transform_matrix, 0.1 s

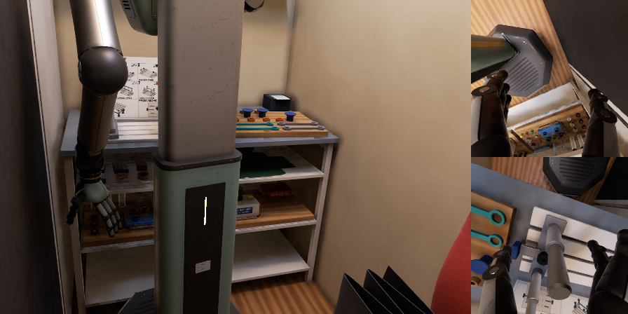R 403 -167 922, 1 -1 -100, -20 98 -1, 126, tips 0 -73 146, 23 102 130, 0 71 147, -23 99 132. L 75 251 671, 0 2 -100, 66 75 1, 126, tips 0 76 145, 23 -74 147, 0 -74 147, -23 -74 147. Base. Camera -1014 407 1301, 81 -47 -35, -48 -87 6
right matrix: -0.980 -0.198 0.007 0.403 -0.199 0.980 -0.007 -0.167 -0.005 -0.008 -1.000 0.922; gripper: 0.126; thumb: 0.000 -0.073 0.146; index: 0.023 0.102 0.130; middle: 0.000 0.071 0.147; ring: -0.023 0.099 0.132
left matrix: -0.748 0.664 -0.003 0.075 0.664 0.748 0.023 0.251 0.018 0.015 -1.000 0.671; gripper: 0.126; thumb: 0.000 0.076 0.145; index: 0.023 -0.074 0.147; middle: 0.000 -0.074 0.147; ring: -0.023 -0.074 0.147
base: 0.000 0.000 0.000

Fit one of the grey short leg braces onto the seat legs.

right matrix: -0.980 -0.197 0.007 0.403 -0.197 0.980 -0.007 -0.166 -0.005 -0.008 -1.000 0.963; gripper: 0.109; thumb: 0.000 -0.063 0.145; index: 0.023 0.102 0.129; middle: 0.000 0.060 0.147; ring: -0.023 0.102 0.129
